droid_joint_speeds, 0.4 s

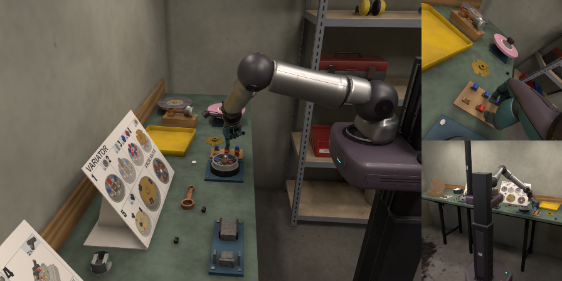R joints -6 76 -53 92 49 20 35, 480 -351 63, 0 1 -100, -1 -100 -1, 10, tips 15 29 124, 15 65 125, 6 43 74, -10 40 66, -22 39 59. Torso joints 838. Base. Camera 443 925 709, 8 -89 -44, -100 -9 0

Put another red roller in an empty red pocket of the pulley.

[0.01, -0.01, 0.02, 0.01, 0.00, -0.03, -0.03, 0.89, 0.000, 0.000, 0.000, 0.000, 0.000, 0.000, 0.000, 0.000, 0.000, 0.000, 0.000, 0.000, 0.000, 0.000, 0.000, 0.000, 0.000, 0.000, 0.000]
